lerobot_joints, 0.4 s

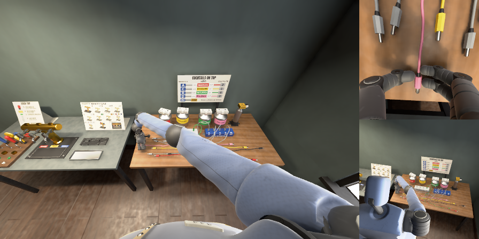R joints 57 -18 -71 25 -69 -38 -56, 802 282 2, 0 0 -100, -100 6 0, 12, tips 0 -20 158, 15 11 160, -15 17 159. Torso joints 931. Base. Camera 140 -7 971, 71 -6 -70, -8 -100 0
{"j1.pos": 57.4, "j2.pos": -18.4, "j3.pos": -70.9, "j4.pos": 24.8, "j5.pos": -69.0, "j6.pos": -37.9, "j7.pos": -56.0, "grip.pos": 8, "thumb_x.pos": 0.0, "thumb_y.pos": -20.2, "thumb_z.pos": 158.0, "index_x.pos": 15.2, "index_y.pos": 11.1, "index_z.pos": 159.6, "middle_x.pos": -15.2, "middle_y.pos": 16.6, "middle_z.pos": 159.3, "t1.pos": 931.3, "forward.pos": 0.0, "left.pos": 0.0, "turn_left.pos": 0.0}

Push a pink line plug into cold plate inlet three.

{"j1.pos": 57.4, "j2.pos": -18.5, "j3.pos": -70.9, "j4.pos": 24.5, "j5.pos": -68.9, "j6.pos": -37.9, "j7.pos": -56.2, "grip.pos": 6, "thumb_x.pos": 0.0, "thumb_y.pos": -20.8, "thumb_z.pos": 158.3, "index_x.pos": 15.2, "index_y.pos": 4.2, "index_z.pos": 160.7, "middle_x.pos": -15.2, "middle_y.pos": 17.4, "middle_z.pos": 159.6, "t1.pos": 931.2, "forward.pos": 0.0, "left.pos": 0.0, "turn_left.pos": 0.0}
